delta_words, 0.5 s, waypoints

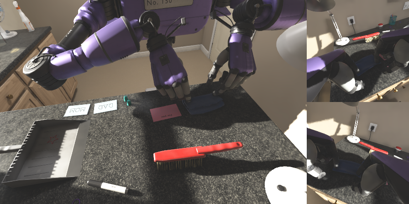R 121 482 534, 37 93 10, 12 5 -99, 25, tips 26 46 218, 26 118 220, 11 76 130, -17 71 116, -37 68 104. L 257 477 565, -38 92 4, -13 -10 99, 24, tips 26 -46 218, 26 -118 220, 11 -76 130, -18 -71 116, -37 -69 104. Camera 1423, -5 70 71, 100 7 0

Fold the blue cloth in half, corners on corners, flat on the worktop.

R left 14 down 5 away 15 tipaway 1 tipleft 1t500500500i499500499m500500500r500500499l501500500 L left 13 up 2 away 9 tipaway 0 open 1t500500500i500499500m499500500r500500500l501500500
